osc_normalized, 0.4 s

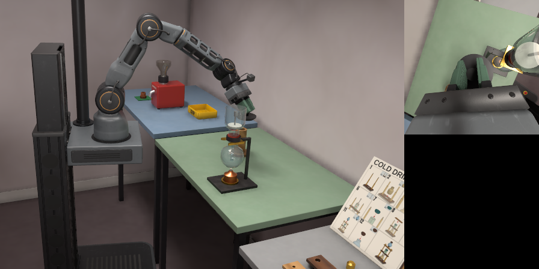R 594 -108 1061, 46 -48 -75, -73 -68 -1, 22. Base. Camera 76 -1723 1578, 19 92 -35, 98 -19 5

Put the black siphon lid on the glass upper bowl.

[-0.407, 0.023, 0.432, -0.004, -0.015, 0.073, 1.00, 0.000, 0.000, 0.000]
